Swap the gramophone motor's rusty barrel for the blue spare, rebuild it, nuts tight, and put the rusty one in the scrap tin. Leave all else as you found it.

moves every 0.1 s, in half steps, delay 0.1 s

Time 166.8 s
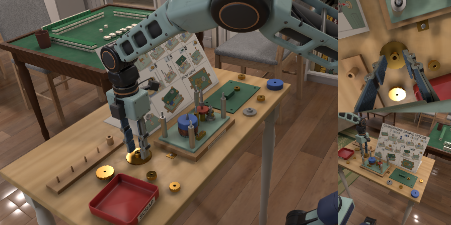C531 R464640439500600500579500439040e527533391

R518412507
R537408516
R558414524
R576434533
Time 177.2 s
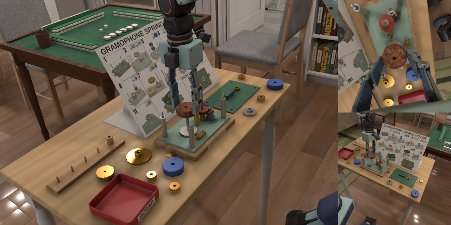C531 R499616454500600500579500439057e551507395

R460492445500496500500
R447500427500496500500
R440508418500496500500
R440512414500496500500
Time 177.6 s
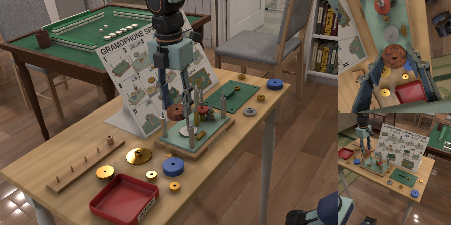C531 R492614443500600500581500441057e552507390

R442516416500496500500
R440518416500496502500
R440520418498496502500e475528462
R443522420498496500500
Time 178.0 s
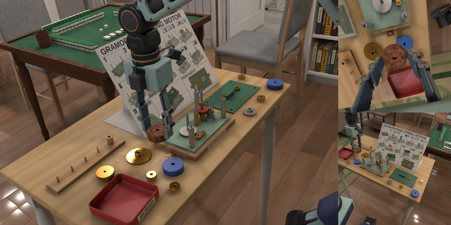C531 R479617425500600501582500443057e547512382

R444524420500496500500
R444528420500496502500
R447532421
R449538429500496502500
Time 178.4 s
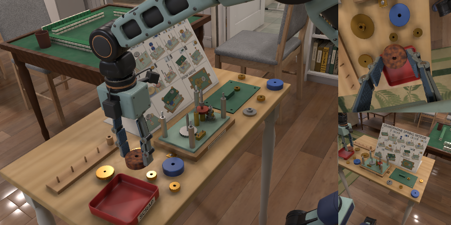C531 R467623407501600500584500446057e541520375

R462538446
R478534469498496502500
R491518489498498502500
R498504498
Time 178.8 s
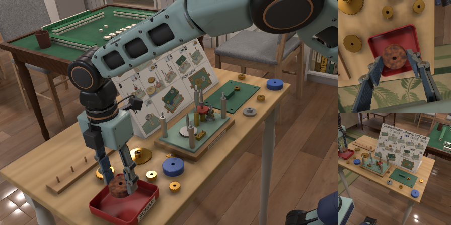C531 R459631395500600500585500448057e536527370

hold
hold
R504502500500498500500
R508508499
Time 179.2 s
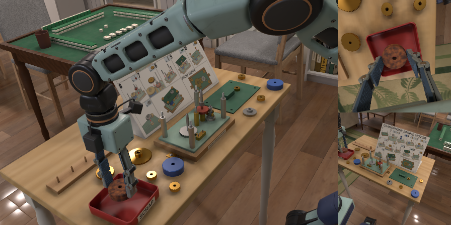C531 R458632394500600500585500448057e536527370

R508518499
R504526500
R500530500
R500530500
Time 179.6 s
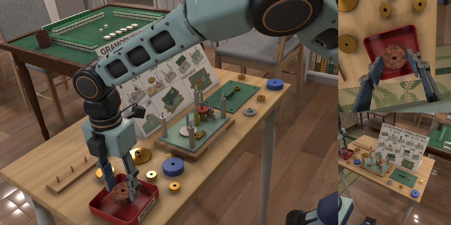C531 R460636394500600500586500448057e535528370

R500522500
R500512500
hold
R502504500
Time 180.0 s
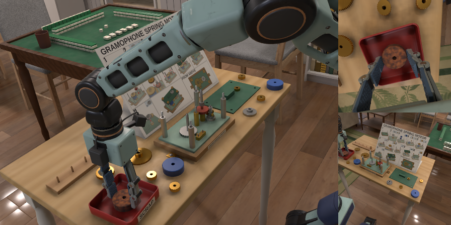C531 R459640394500600500586500448057e534530370

hold
hold
R500498500
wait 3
R500500500500500500511
hold
hold
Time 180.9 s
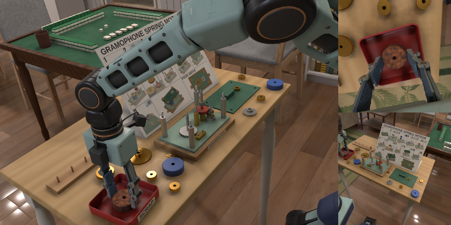C531 R459640394500600500586500448060e534530370

hold
hold
hold
R500482500
R502460502
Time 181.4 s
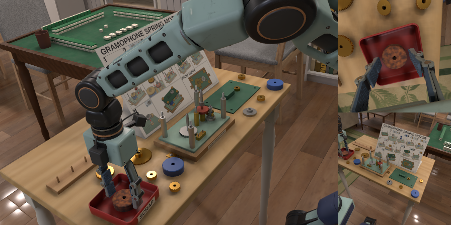C531 R460640394500600500586500448068e534530370

R513440513
R528432526500502500507
R545434547
R558442564500502498500
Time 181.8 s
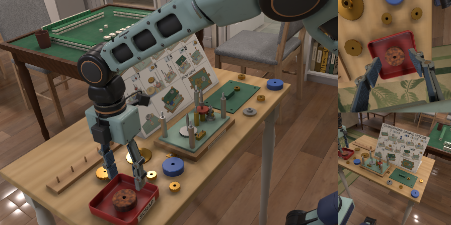C531 R464627398499600500585501448071e539523371

R567452574
R571460577500502498500
R573468577
R575472579500502498500
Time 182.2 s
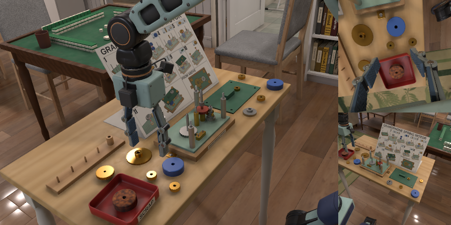C531 R478617414499600500585501447075e549512378

R575478577
R576480581500502498500e534474528
R574482581
R575486579502502498500
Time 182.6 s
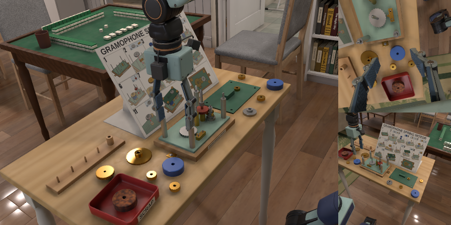C531 R494612432499600499584500446075e558504386

R575488579
R575490579500502498500
R573492579
R576494581500502498500
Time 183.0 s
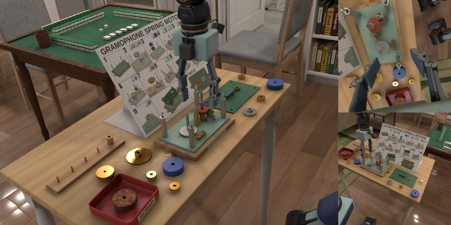C531 R511610449499600500583500445075e565500393

R576496581
R578498581502502498500
R575500579
R575502579502502500500
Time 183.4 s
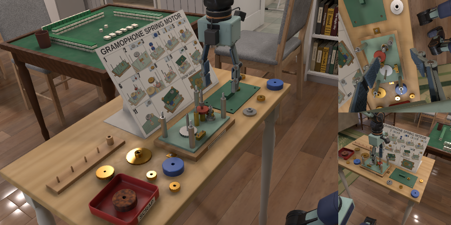C531 R527609467500600500583500444075e568498401

R576504583500504500500
R578506583e479514542
R576510581
R575514579502502498500
